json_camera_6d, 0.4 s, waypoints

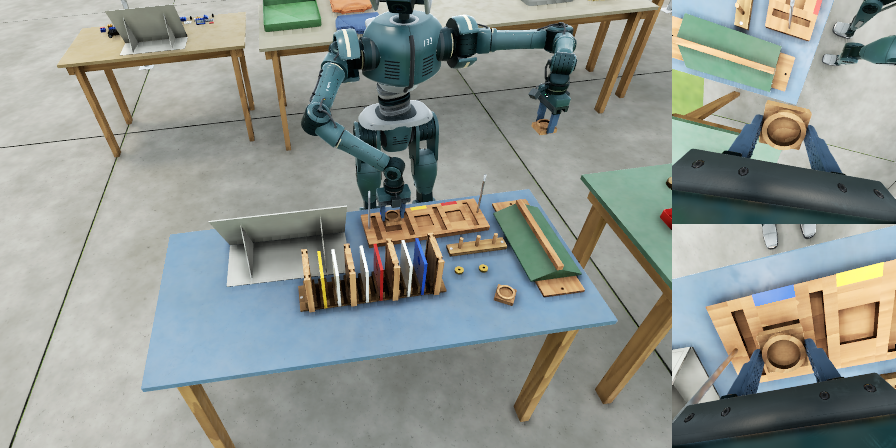R 202 -30 1649, 5 72 70, 99 -15 8, 57. L 687 -328 1518, 6 72 69, -19 -67 71, 57. Base. Camera 1203, -5 -72 -69
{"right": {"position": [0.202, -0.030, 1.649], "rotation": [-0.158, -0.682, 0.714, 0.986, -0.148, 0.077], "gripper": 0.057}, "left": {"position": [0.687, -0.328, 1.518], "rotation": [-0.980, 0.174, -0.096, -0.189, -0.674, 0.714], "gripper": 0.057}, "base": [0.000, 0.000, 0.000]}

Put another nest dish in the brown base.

{"right": {"position": [0.202, -0.018, 1.660], "rotation": [-0.159, -0.679, 0.717, 0.986, -0.150, 0.077], "gripper": 0.047}, "left": {"position": [0.690, -0.328, 1.518], "rotation": [-0.980, 0.175, -0.096, -0.190, -0.674, 0.713], "gripper": 0.047}, "base": [0.000, 0.000, 0.000]}
